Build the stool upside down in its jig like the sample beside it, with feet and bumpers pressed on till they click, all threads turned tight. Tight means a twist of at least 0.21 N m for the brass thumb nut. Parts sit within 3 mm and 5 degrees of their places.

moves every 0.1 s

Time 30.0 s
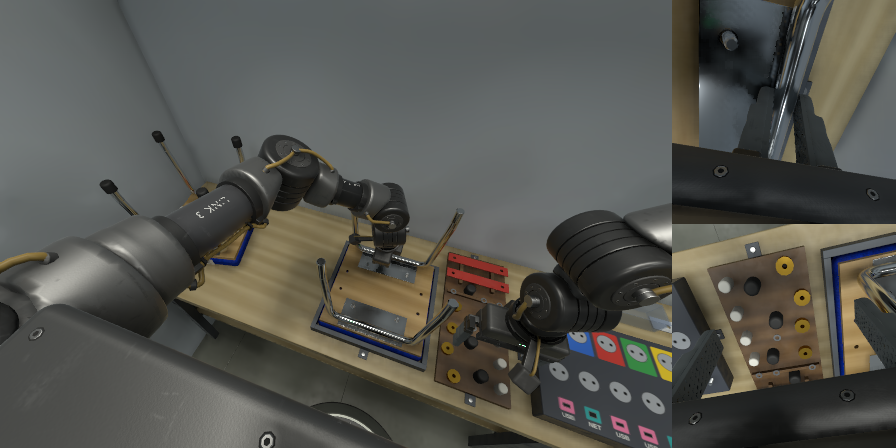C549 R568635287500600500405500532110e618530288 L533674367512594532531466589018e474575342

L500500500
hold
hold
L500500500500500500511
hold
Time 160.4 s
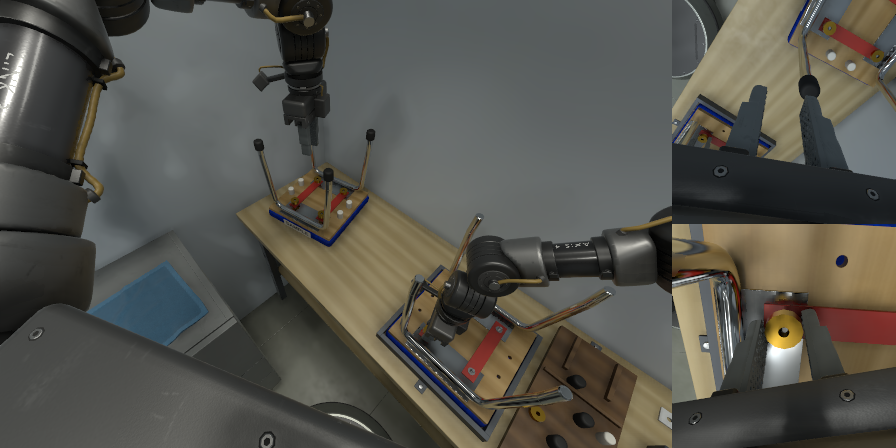C549 R554673309491600501548503588029e608566297 L482590383500600500534500594029e436508341

R500499500
R500499500500504500500
R500499500498525500493
R500499500496548501504
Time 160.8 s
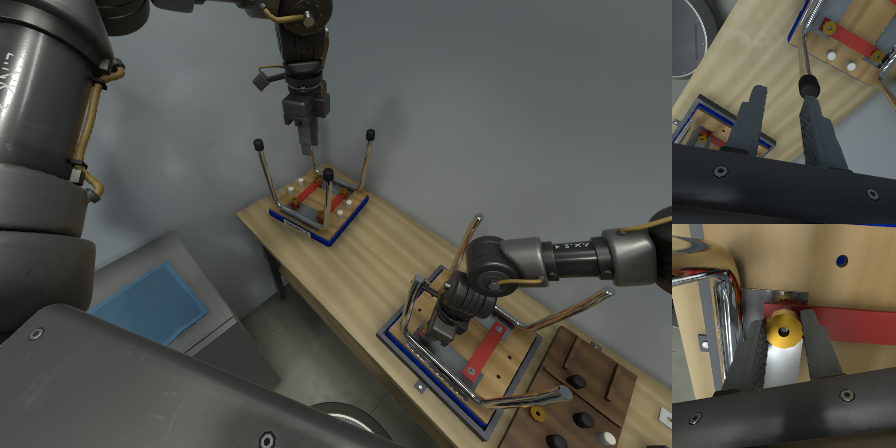C549 R554673309491600501557504582028e608567297 L482590383500600500534500594029e436508341

R500500500494560501500e506511494
R500500500494562502500
R500500500494562502500
R500500500495563501500e506510494
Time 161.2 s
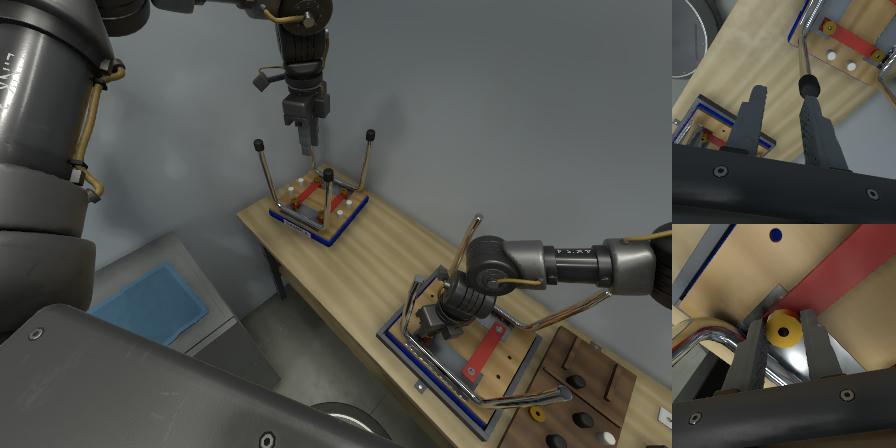C549 R555673309491600501599508509028e611572294 L482590383500600500534500594029e436508342

R500500500495562501500
R500500500495562501500
R499500500494563502504
R499500500495562501500e504511494
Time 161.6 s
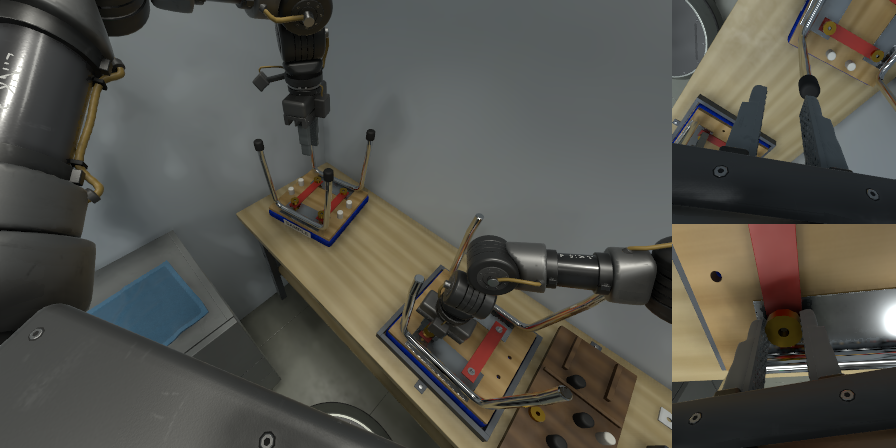C549 R555673309491600501568507427027e612577291 L482590383500600500534500594029e436508341

R499500500495562501500
R499500500495561501500
R499500500495561501500e503510494
R499500500494558501510
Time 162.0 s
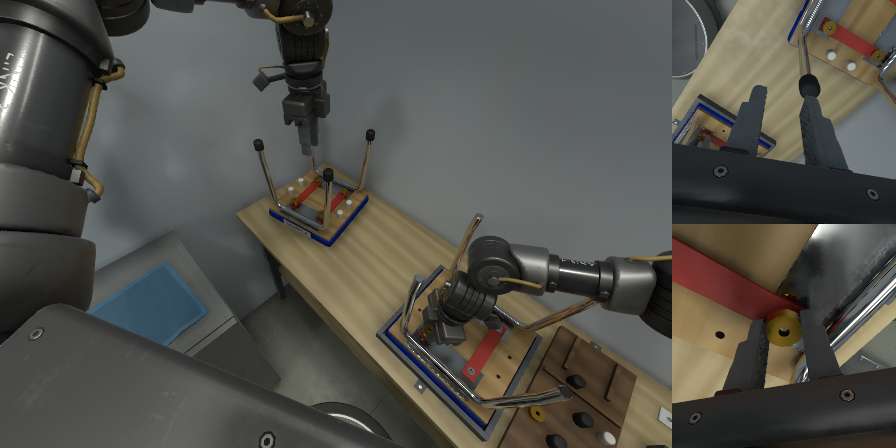C549 R554673309492600502486501401027e613582289 L482590383500600500534500594029e436508342

R499500500496537501509
R499500500498515501500
hold
R500500500500496500500
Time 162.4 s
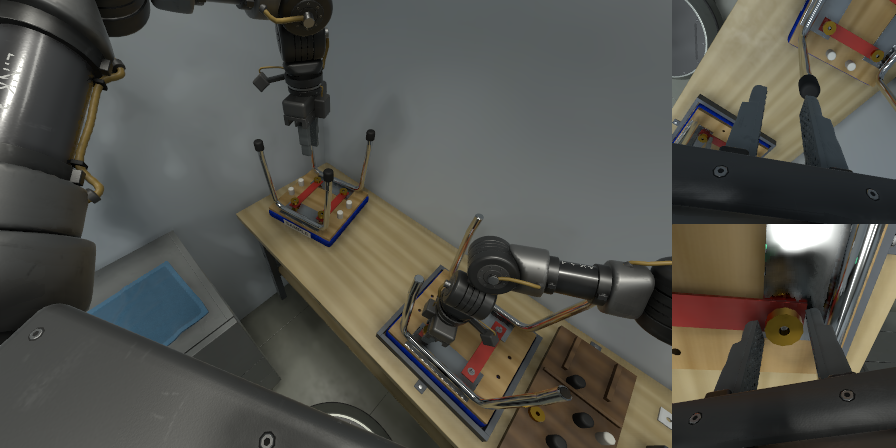C549 R554673309491600502454497411036e614583288 L482590383500600500534500594029e436508341

R500500499502475500500
R500500499504452500500e499490505
R500500500505440499500
R500500500505438499500
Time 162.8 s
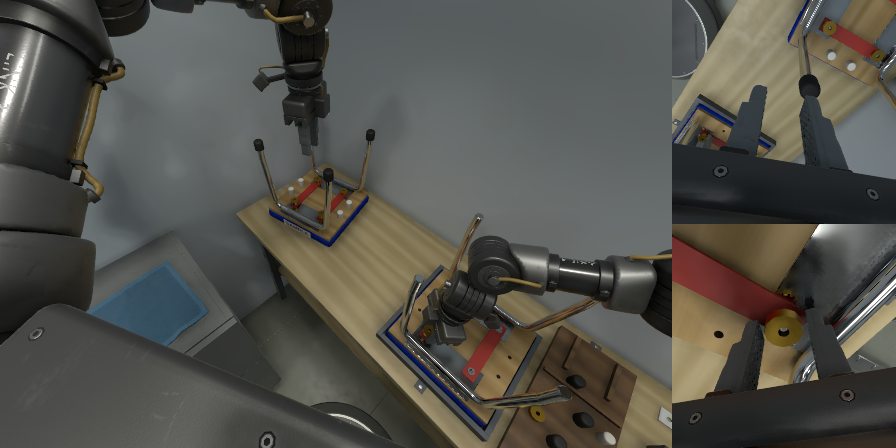C549 R554673309491600501509502400036e613580290 L482590383500600500534500594029e436508342

R500500500505439499500
R500500500506439499500e497488506
R500499500506438500500
R500499500505438500500
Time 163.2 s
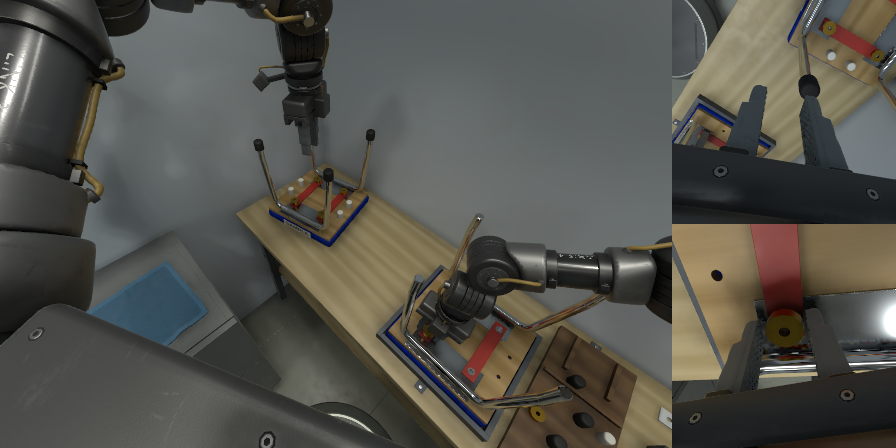C549 R554673309491600501583508445036e612575292 L482590383500600500534500594029e436508341

R500500500505438499500e495487507
R500500500506438499500
R500500500506439499500
R500500499505438500500
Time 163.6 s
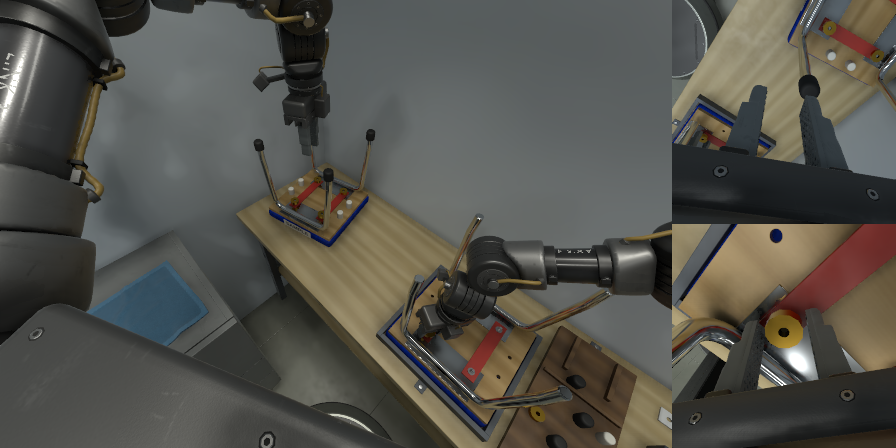C549 R555673309491600501595508530036e610571295 L482590383500600500534500594029e436508341

R500499499505437500500e493486507
R500499500505442499487
R500499500504462499500
R500500500
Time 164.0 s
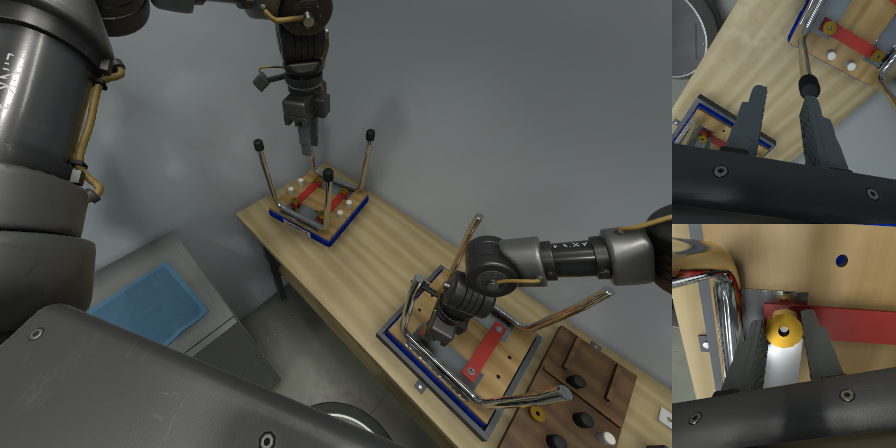C549 R554673309492600501547503588028e608566297 L482590383500600500534500594029e436508341

hold
R500500500499504501500
R500500500498525501494
R500500500496548501500
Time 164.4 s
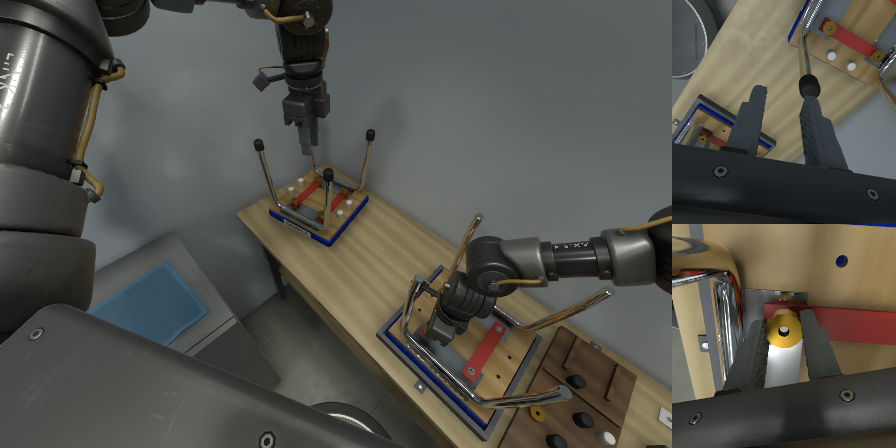C549 R554673309492600502557503582027e608567297 L482590383500600500534500594029e436508342

R500500500494560502500e506511494
R500500500493561502500
R500500499493561502500
R500500499494563502500
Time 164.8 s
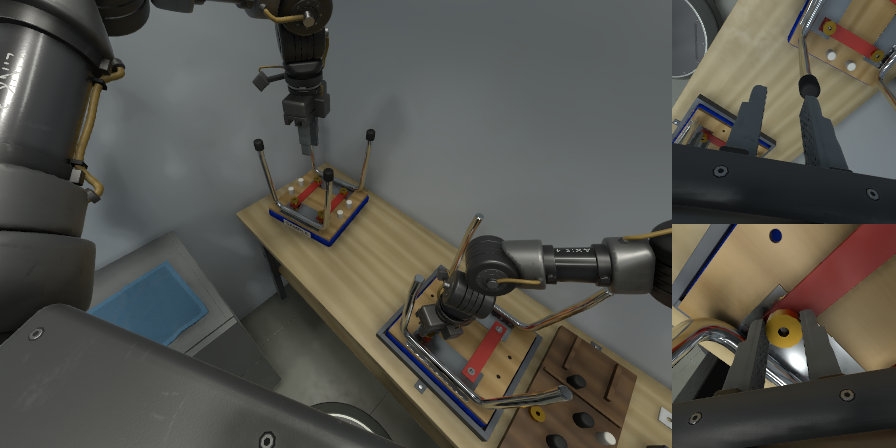C549 R555673309492600501598507520027e610572294 L482590383500600500534500594029e436508341

R500500499495562502500e506511493
R499500499495562502500
R499500499494562502500
R499500500494563502500
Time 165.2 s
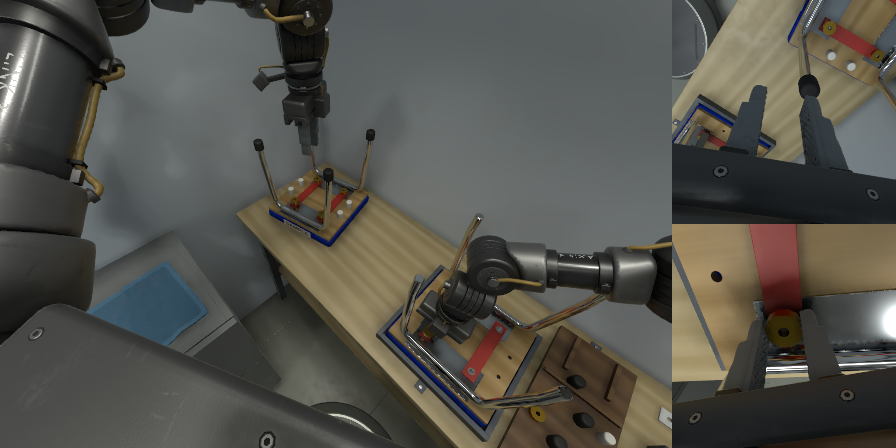C549 R555673309492600501568507427027e612577292 L482590383500600500534500594029e436508341

R499500500495562501500
R499501500495562501500e502510495
R499501500495561501500
R499501500494557501510
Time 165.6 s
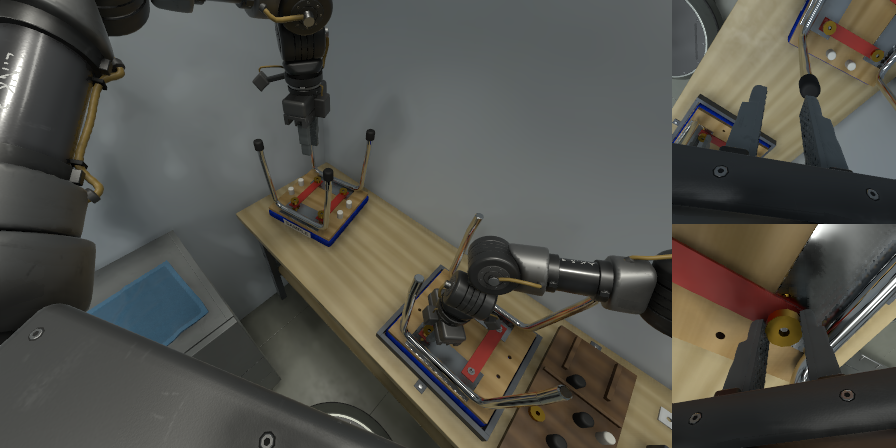C549 R555673309492600502485501401027e613581289 L482590383500600500534500594029e436508342

R499501500496537501509
hold
hold
hold
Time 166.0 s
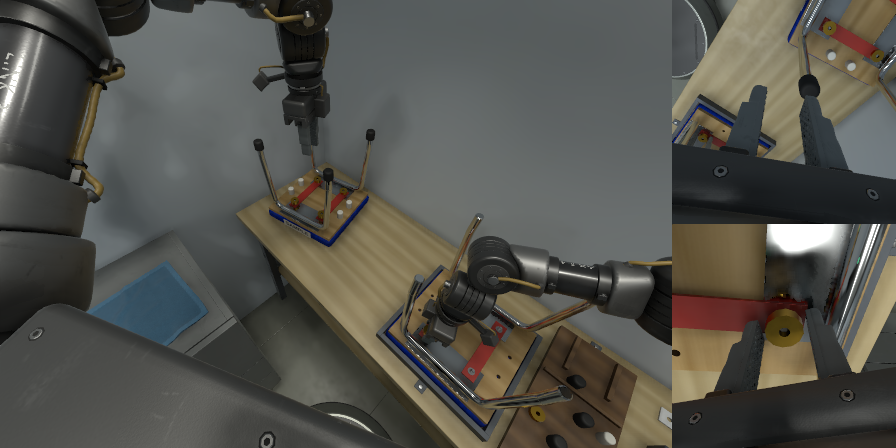C549 R554674309491600502454497411036e614584288 L482590383500600500534500594029e436508341

hold
hold
hold
R500499500502476500500
R500499500504451500500e499489505
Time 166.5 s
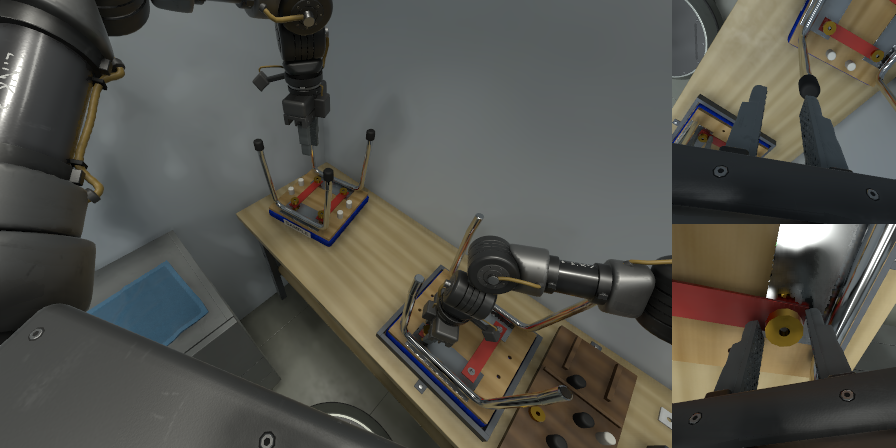C549 R554673309491600501475499403036e614583288 L482590383500600500534500594029e436508341

R500500500505439499500
R500500499506438499500
R500500500506438499500
R500500500505438499500e497486507
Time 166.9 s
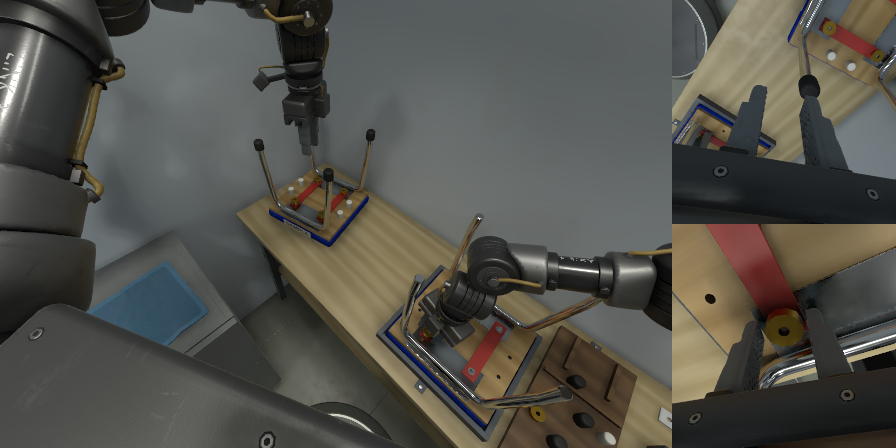C549 R554674309491600501560506421036e613578291 L482590383500600500534500594029e436508341

R500500500505438499500
R500499500505438500500
R500500500505439500500
R500500500506438499500e496488506
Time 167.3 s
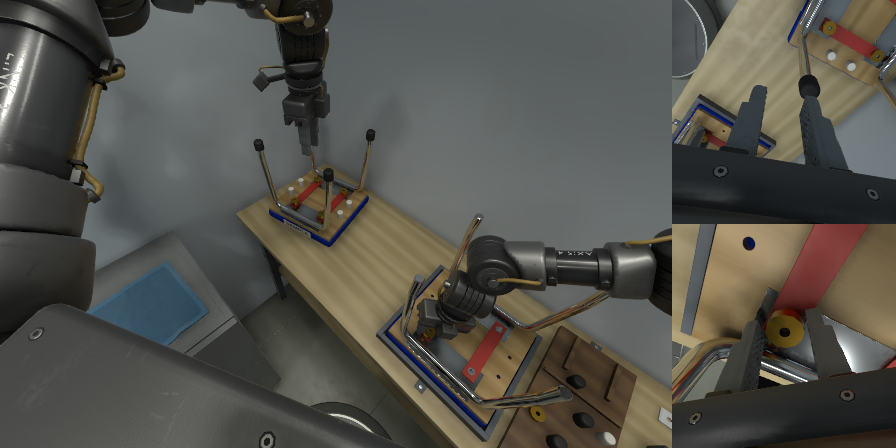C549 R554674309491600501600509498036e611573293 L482590383500600500534500594029e436508341

R500500500506439499500
R500499500506438499500
R500499500505438500500e495486506
R500500499505443500487
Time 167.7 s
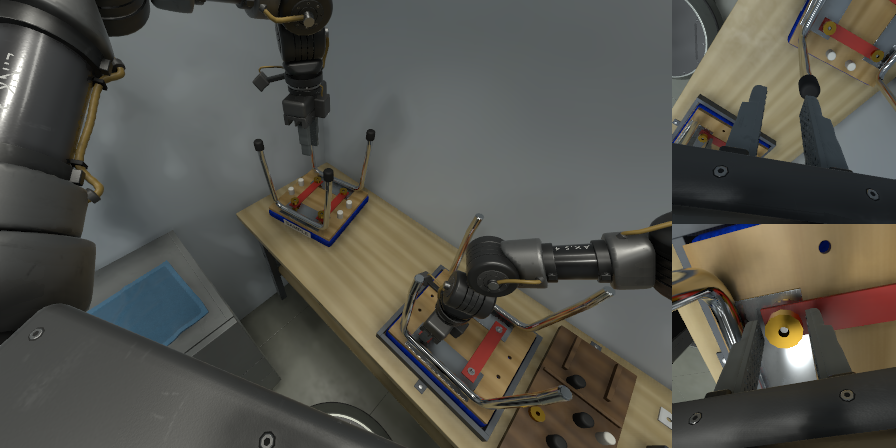C549 R555673309491600501564505576036e609568296 L482590383500600500534500594029e436508341

R500500500503463500500
hold
hold
hold
R500500500500500500500
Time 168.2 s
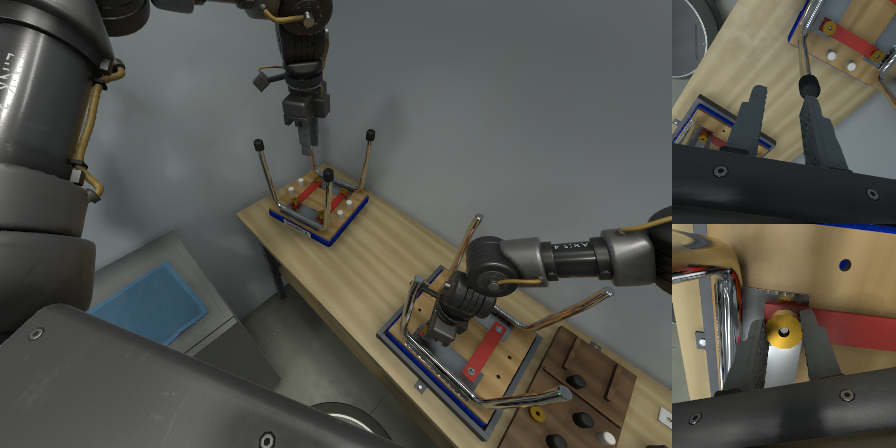C549 R554674309491600501546503589027e608566297 L482590383500600500534500594029e436508342

R500500500500504500494
R500500500498525500500
R500500500496547500500
R500500500494559501500e505510495
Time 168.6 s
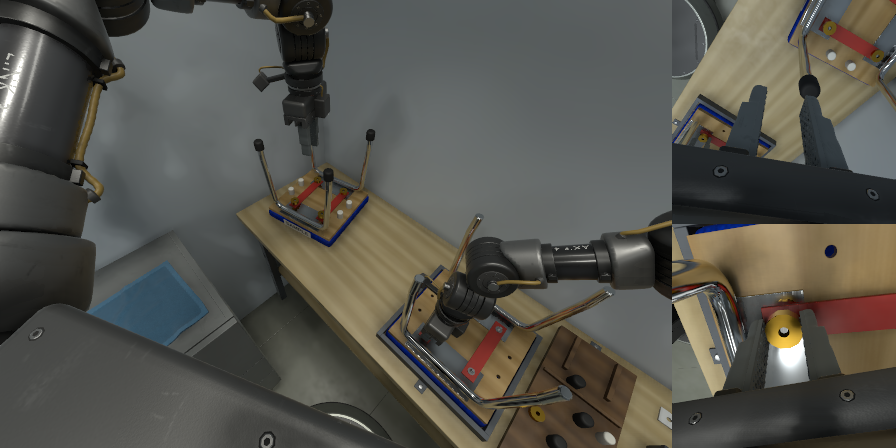C549 R554674309492600502573504568027e609569296 L482590383500600500534500594029e436508342

R500500499494561502500
R500500499494563502500
R500500499494562502500
R500500499494562503500e506510493
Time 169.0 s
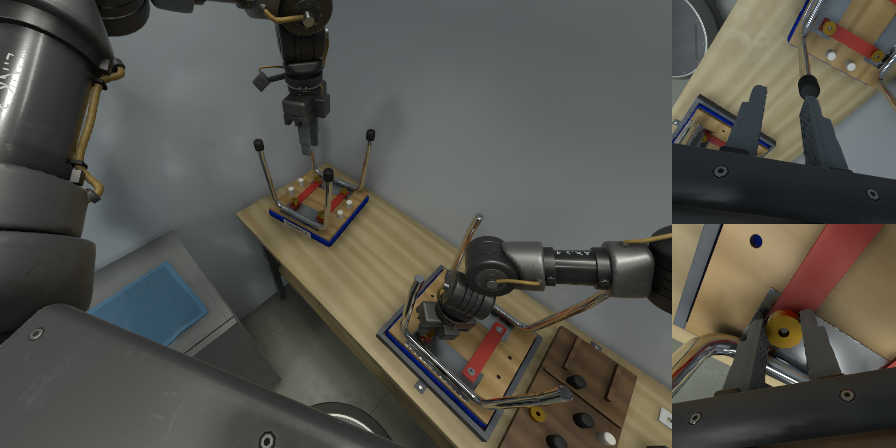C549 R555674309492600502599508486027e611574293 L482590383500600500534500594029e436508341

R499500499494562502500
R499500499494562502500
R499500499495563502500
R499500500495562501500
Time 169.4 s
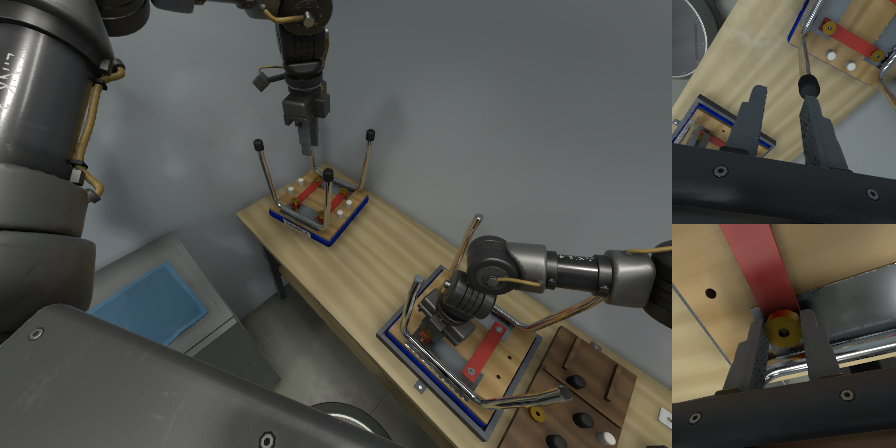C549 R555674309491600501550505414027e613578291 L482590383500600500534500594029e436508341

R499500500495561501500e502510495
R499500500495562501500
R499500500494558501510
R499500500496537501509
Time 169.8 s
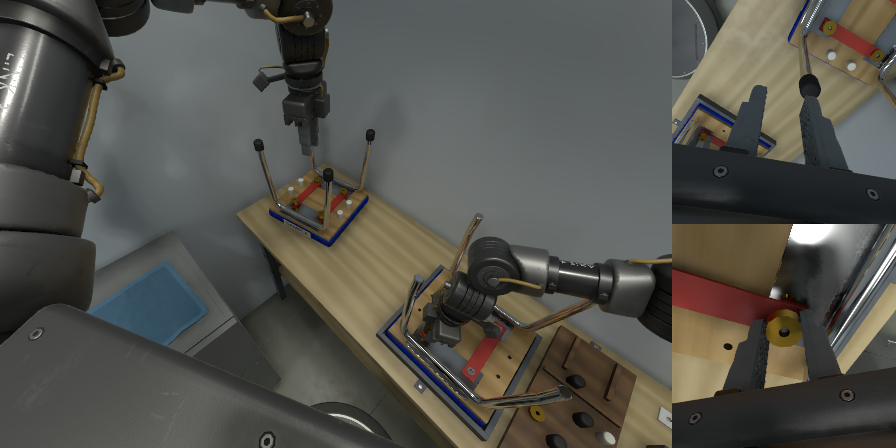C549 R555674309492600502467499406027e614583289 L482590383500600500534500594029e436508342

R499500500498515501500
hold
R500500500499496500500
R500500500502475500500
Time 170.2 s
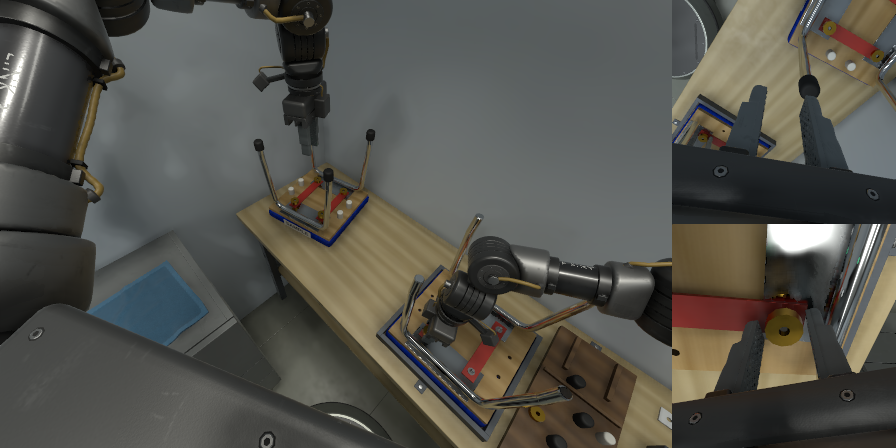C549 R554674309491600501456497410036e614584288 L482590383500600500534500594029e436508341

R500500500504452500500e499489505
R500500499505440499500
R500500499505439499500
R500500500506439499500
